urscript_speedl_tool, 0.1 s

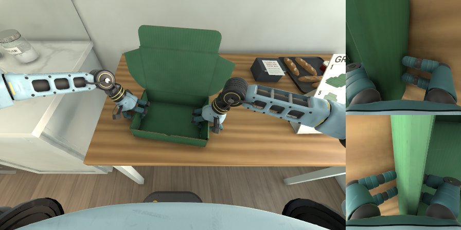R 126 513 292, -25 97 4, -95 -25 16, 17, tips 19 -18 108, 19 15 107, -19 15 107, -19 -18 107. L -138 509 337, 44 89 -7, -88 45 14, 8, tips 19 5 105, 19 -19 108, -19 -19 107, -19 5 105. Base. Head 0 56. Camera 517, 0 83 56, 100 0 0

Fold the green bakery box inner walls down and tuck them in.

speedl(in_tool([0.000, 0.010, -0.007, -0.47, 0.02, 0.00]), a=5) # right
rq_move(255) # right
set_thumb([0.000, 0.016, -0.006]) # right
set_index([0.000, 0.000, 0.000]) # right
set_middle([0.000, 0.000, 0.000]) # right
set_ring([0.000, 0.000, 0.000]) # right
speedl(in_tool([0.000, 0.010, 0.019, 0.00, 0.00, 0.00]), a=5) # left
rq_move(246) # left
set_thumb([0.000, 0.000, 0.000]) # left
set_index([0.000, 0.000, 0.000]) # left
set_middle([0.000, 0.000, 0.000]) # left
set_ring([0.000, 0.000, 0.000]) # left
set_base([0.000, 0.000, 0.00])
set_head([0.00, 0.00])
